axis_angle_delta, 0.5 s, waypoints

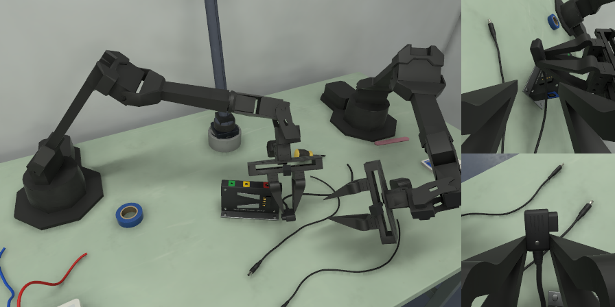R 383 -2 106, 57 -11 -81, -31 -95 -9, 18. L 434 65 135, -54 -69 -48, -68 3 73, 36. Camera 778 -288 646, -71 28 -64, 36 93 1

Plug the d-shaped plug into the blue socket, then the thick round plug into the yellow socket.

right position: 0.7 1.9 1.2; rotation: -0.21 -0.25 0.95 14.5; gripper: 0.8
left position: 0.8 -1.3 -0.8; rotation: -0.02 0.73 0.68 14.4
